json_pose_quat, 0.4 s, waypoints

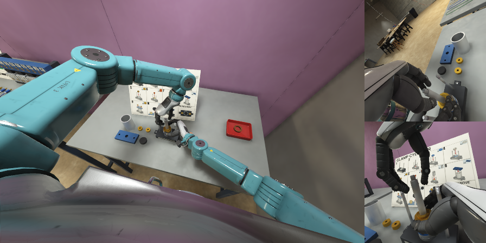R 424 183 77, 2 87 -50, 98 9 19, 35, tips 17 23 124, 21 69 125, 4 75 126. L 427 185 152, 0 0 -100, 78 -62 0, 27, tips 15 -26 124, 24 -68 125, 6 -68 126. Base. Head 14 54. Camera 102 18 635, 57 14 -81, 25 -97 0
{"right": {"position": [0.424, 0.183, 0.077], "rotation": [0.308, -0.546, -0.672, -0.394], "gripper": 0.035, "thumb": [0.017, 0.023, 0.124], "index": [0.021, 0.069, 0.125], "middle": [0.004, 0.075, 0.126]}, "left": {"position": [0.427, 0.185, 0.152], "rotation": [0.000, -0.901, -0.433, 0.002], "gripper": 0.027, "thumb": [0.015, -0.026, 0.124], "index": [0.024, -0.068, 0.125], "middle": [0.006, -0.068, 0.126]}, "base": [0.000, 0.000, 0.000], "head": [0.249, 0.948]}

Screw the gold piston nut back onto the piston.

{"right": {"position": [0.423, 0.183, 0.076], "rotation": [0.310, -0.547, -0.671, -0.393], "gripper": 0.017, "thumb": [0.016, 0.035, 0.122], "index": [0.021, 0.065, 0.125], "middle": [0.005, 0.067, 0.124]}, "left": {"rotation": [0.000, -0.900, -0.435, 0.001], "gripper": 0.018, "thumb": [0.015, -0.031, 0.124], "index": [0.024, -0.064, 0.125], "middle": [0.006, -0.062, 0.126]}}
